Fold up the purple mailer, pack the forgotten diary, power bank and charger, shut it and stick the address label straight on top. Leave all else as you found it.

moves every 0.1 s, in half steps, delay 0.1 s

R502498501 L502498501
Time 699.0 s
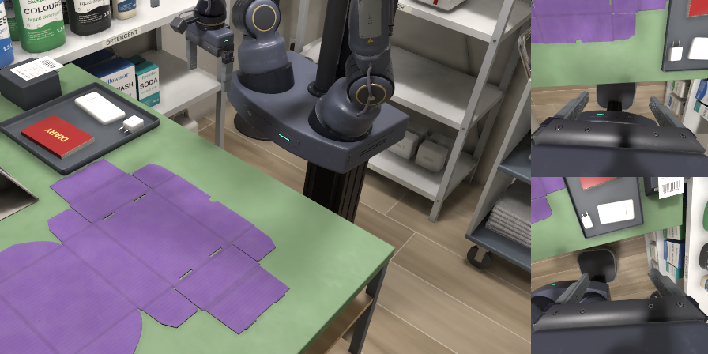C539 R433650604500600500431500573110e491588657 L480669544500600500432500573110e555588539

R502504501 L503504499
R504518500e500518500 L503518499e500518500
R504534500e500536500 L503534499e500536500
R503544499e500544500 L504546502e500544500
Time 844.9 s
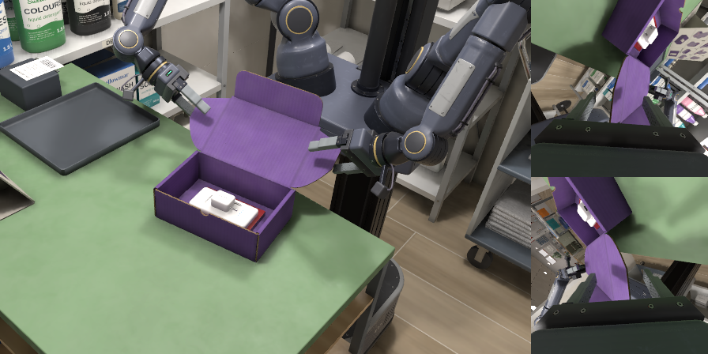C539 R479690537577554466479572566084e459610613 L544687501429553546434428481084e617589499

hold
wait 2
R502498501
R503498499 L500498500
hold
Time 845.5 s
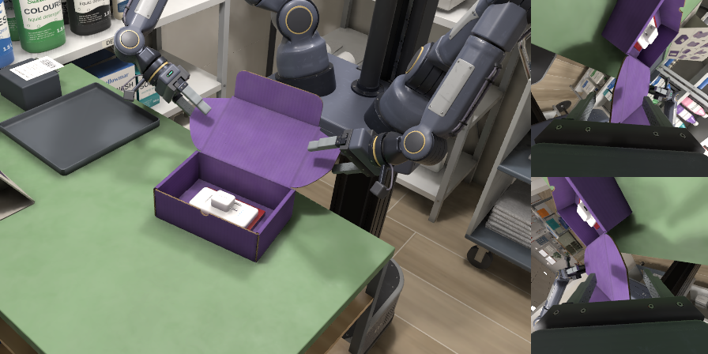C539 R479690537577554466479572566084e459610614 L544687501429553546434428481084e617588500

hold
hold
R502498501500502500460 L502500501500500500460
R502498501500502500460 L502500501500500500460
R501500503500500500460 L502500501500500500460
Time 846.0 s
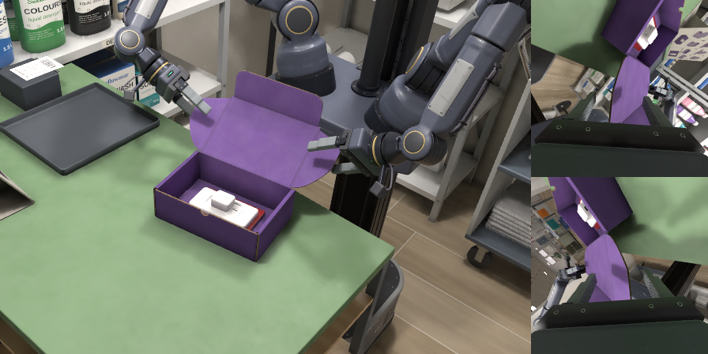C539 R479690537577554466479572566084e459610614 L543687501429553546434428481084e617589499

R501500503500500500460 L502498501500500500460
R502498501499500502460 L502498501500500500460
R504498502499500502474 L502498501500500500473
hold
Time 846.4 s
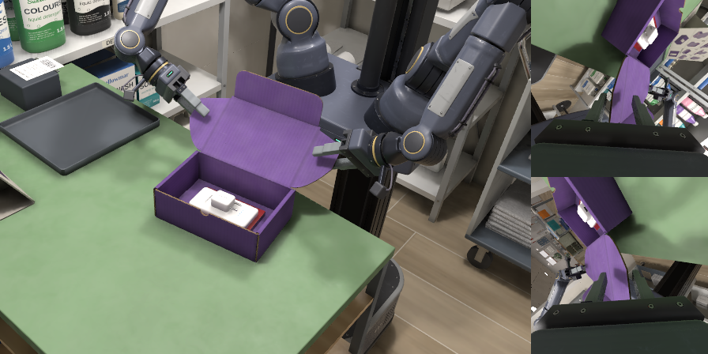C539 R479690537577554466479572566045e459610614 L543687501429553546434428481045e617589499

hold
hold
hold
R502498501503494506500 L501500503497504494500
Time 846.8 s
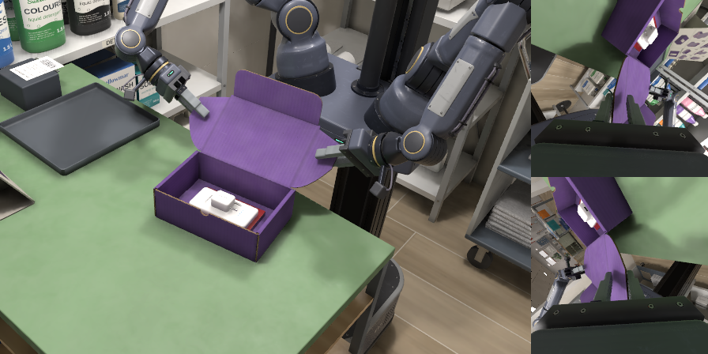C539 R479690537577554465479572566025e460610614 L543687501429553546433428481025e617589499

R500496500508486515500 L502500505491512484500
R499494497512482524500 L503500504485518476500
R499494497513482527497 L501500503485520474500
R500492500513480527500 L501500503485520474500
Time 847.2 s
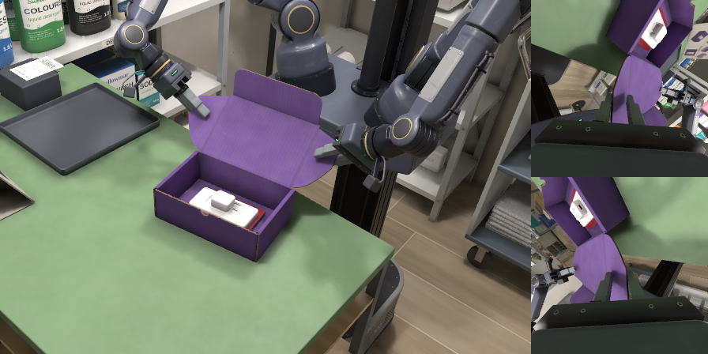C539 R479689536572566477463564568026e462606610 L543687501441566547423436493025e615586502

R500494500513480527508 L501500503485518474500
R500494500513480527500 L502498501485518474500
R500494500513478527500 L501498503485520474500
R501492498513478527500 L499496502485520474500
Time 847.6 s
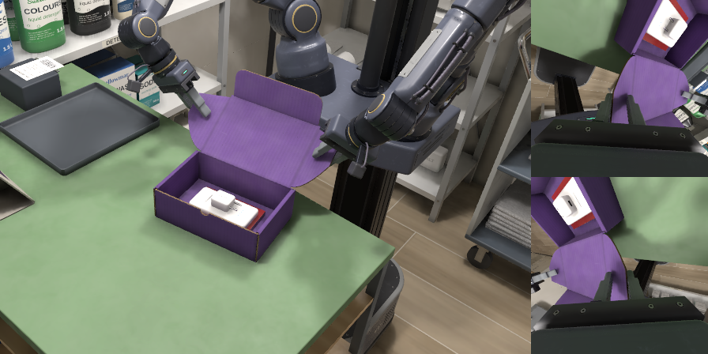C539 R478688536561579492444550566025e467601604 L543687501460579546413451509025e610583507

R503488495513480527500 L493492501485518474500
R506484489513480527500 L486488501486518475500
R511480483513480527500 L481484501486520475500
R518480478512484524500 L474482502487518477500
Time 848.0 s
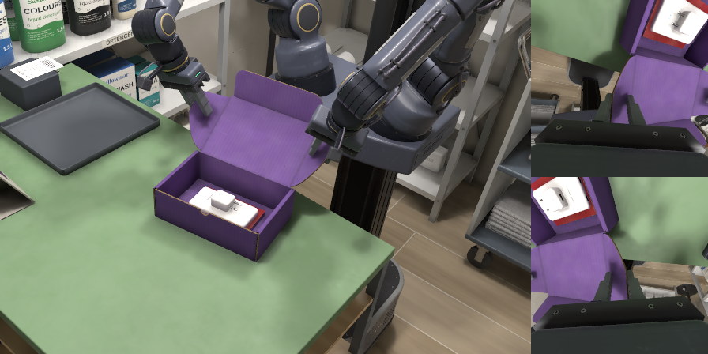C539 R478685534541591510424528559025e472597597 L542685501486591540408473529026e603582509

R528482477510486519500 L467482507490514481500
R529486479507490513500 L469486511493508487500
L485494508
hold
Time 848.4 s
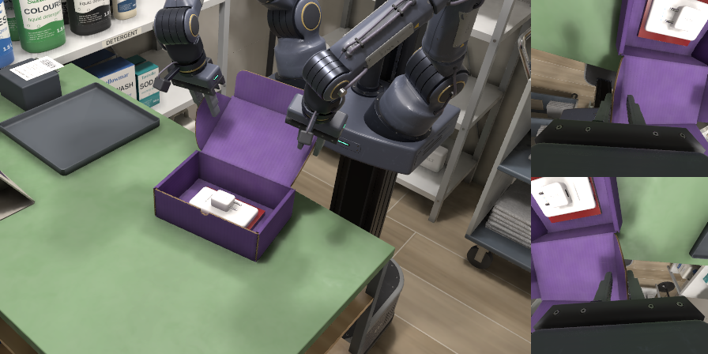C539 R483682530528594520416513553025e476595590 L535682502500594534409487538025e594582511

hold
R516496491503498504500 L486496509497502496500
R533494481505494507500 L469494515497506494500
R543498480 L461498522498506495500
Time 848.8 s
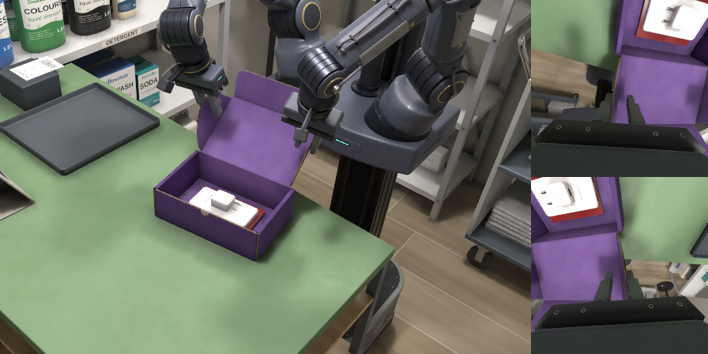C539 R485681528526594521416511553025e477595589 L533681503502594533409489539025e592583511

R541504483501498503500 L464504524499502497500
R527504492 L477504517498500499500
R513502498500500500500
hold
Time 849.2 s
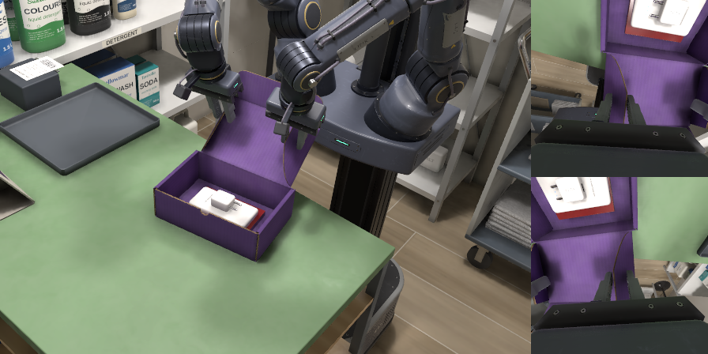C539 R491682525523595523415509551025e479594584 L527682506506595532409492541025e586584512

hold
R495496504498500499530 L505496498501500503530
R466490516495506493500 L535490480504496509500
R438480526490512485500 L561480462508490515500
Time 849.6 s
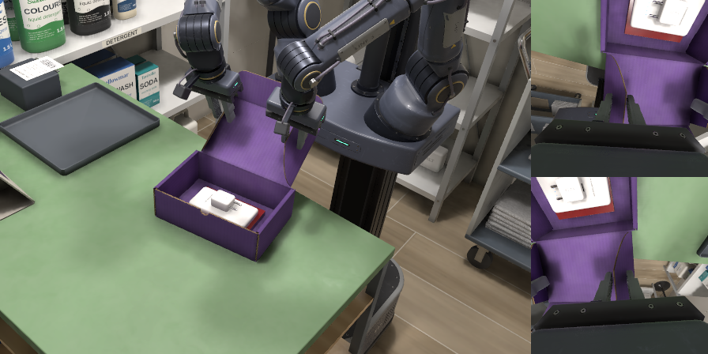C539 R490681526524594522415510551025e479594584 L528682506504595532409490541025e586584512

R436460514486514479500 L550460454509486521500
R448446495484510478500 L525446452509488525500
R460464494478498486500 L520464463500502525500
R464492508473486495500 L528490477490516524500
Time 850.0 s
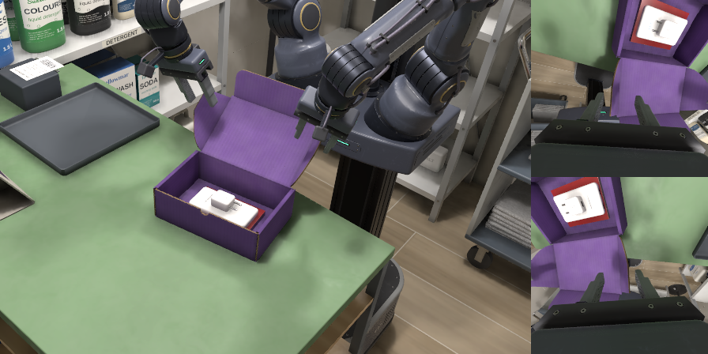C539 R477673527539592510422527556055e475595593 L537673495486592538409473533055e601581511

R469506520471480498500 L534506487484522526500
R473510522470478500500 L536510488484522526500
R471512521470478500500 L534512487485520524500
R473510522470478500500 L533512488483520523500
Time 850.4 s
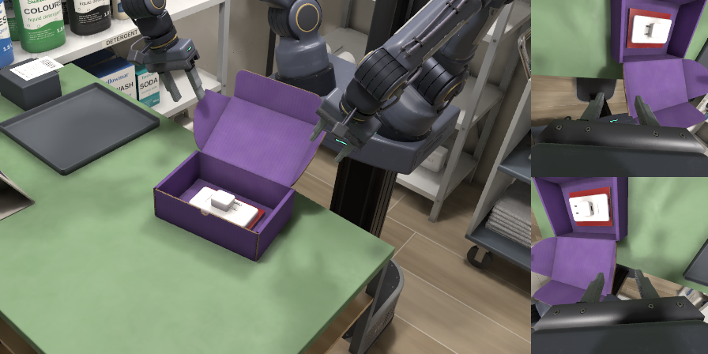C539 R470675531540592495415539536055e473594602 L544674492474591531422461550055e611580514

R474512523470478500500 L534512491482522525500
R479514523472480501500 L532514495482522525500
R485520524471480498500 L530520500483522523500
R493524526470478500500 L525524509485522524500
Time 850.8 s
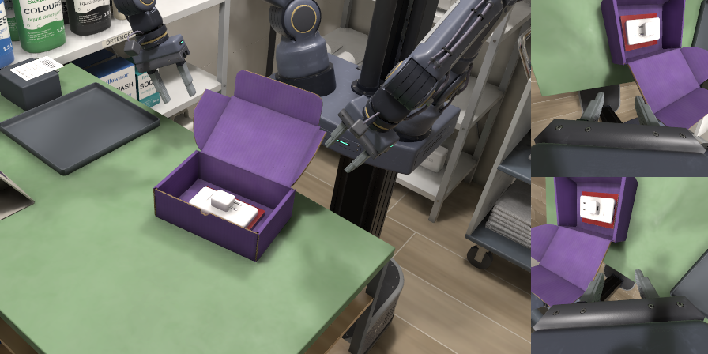C539 R465678535542589482411544513055e472595610 L551678490462589525439456566055e620579517

R503526524470478500500e487514541 L520526518484522526500
R510526524470478500500 L516526522484522526500
R513528523471478498500 L511526522482522525500
R516530522470478500500 L510530524482522525500
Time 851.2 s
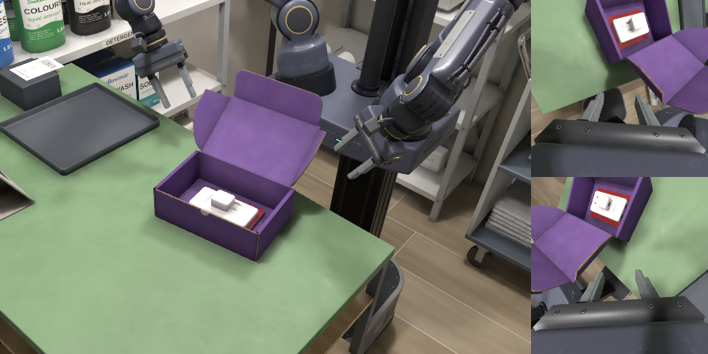C539 R465684540546583470411545488055e470597619 L554684493449583522460455580055e624579519

R516526520470478500500 L510528524484522526500
R515524519473480499500 L511524522485522524500
R510514512484488500500 L506514514490514515500
L503504506495504504500
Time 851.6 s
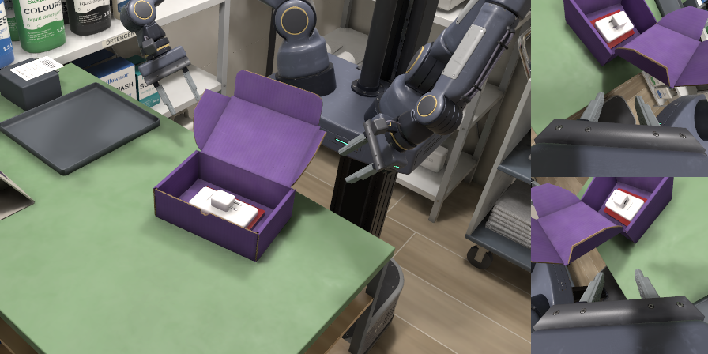C539 R468690544552576461415540466055e467602626 L556689498439576521481459589055e625580516

R502498501500500500500
hold
R506502501 L498502504
R528512499 L482510520
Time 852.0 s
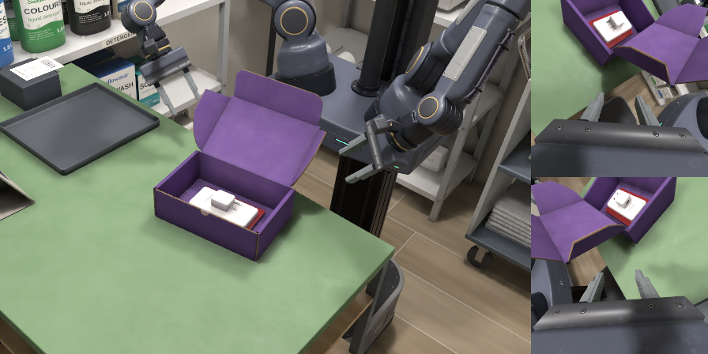C539 R468690544552576461415540465055e466603627 L556690498438576521481460590055e625581516

R550518495 L467518537
R561512487 L453514541
R562500477 L446502537
R551482468 L446484525
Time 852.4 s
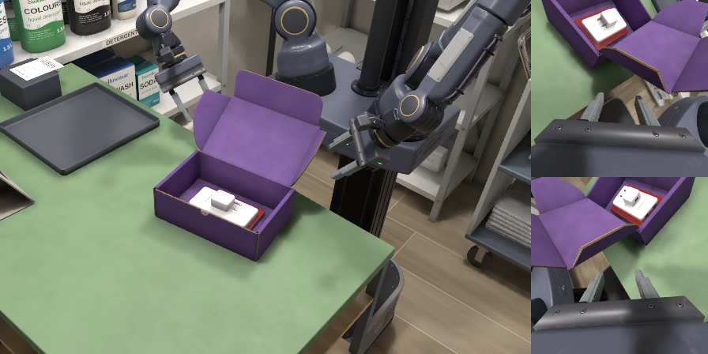C539 R477693543552576461415540465055e467602626 L549693504438576521481460590055e623582512

R535466464 L451468510
R513456459 L460456490497502501500
R496452457498498499500 L469452470
R490456451496494500500 L466456462496504503500
